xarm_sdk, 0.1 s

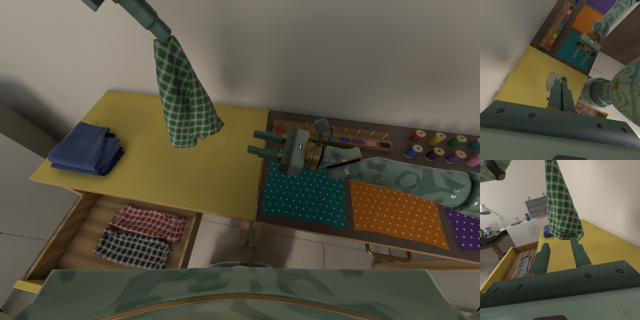R 435 -39 947, 33 94 -4, 95 -33 0, 41. L 504 133 1164, 6 -57 -82, -100 -10 0, 2. Base. Head 0 58. Camera 156 0 1306, 53 0 -85, 0 -100 0
right.set_servo_cartesian([434.8, -39.4, 946.7, 176.8, -88.0, 74.2])
right.set_gripper_position(313)
left.set_servo_cartesian([504.4, 133.1, 1163.8, -179.7, -35.1, -84.7])
left.set_gripper_position(13)
base.move(0.0, 0.0, 0.0)
head.move(-0.1, 57.9)

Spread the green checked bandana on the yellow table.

right.set_servo_cartesian([434.7, -40.5, 947.4, 178.5, -88.0, 69.4])
left.set_servo_cartesian([508.2, 132.1, 1163.6, -179.8, -35.1, -80.6])
left.set_gripper_position(0)
base.move(0.0, -0.1, 0.0)
